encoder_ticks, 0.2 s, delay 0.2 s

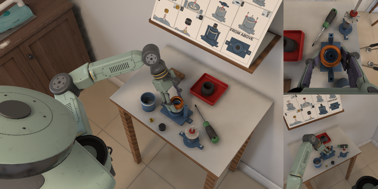R joints -71 90 78 112 64 81 48, 664 3 79, 0 -50 -87, -100 0 0, 57. Torso joints 596. Base. Camera 140 -396 1064, 38 45 -81, 66 -74 -10
1237,3069,2936,3322,2771,2972,2598,57,596,0,0,2048

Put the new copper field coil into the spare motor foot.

1233,3057,2953,3329,2786,2962,2604,48,596,0,0,2048
